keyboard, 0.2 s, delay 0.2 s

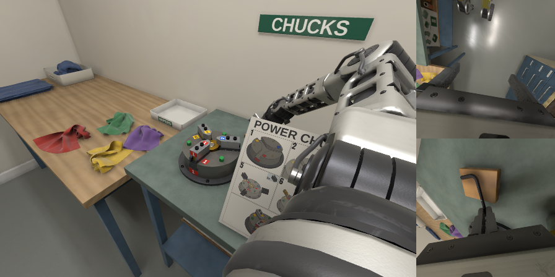R 172 460 635, -36 86 36, 51 51 -70, 5. L -366 50 -45, 0 100 0, -61 0 -80, 110. Base. Head -53 36. Camera 1358, 0 58 81, 100 0 0

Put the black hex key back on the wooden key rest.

R> f5 x5
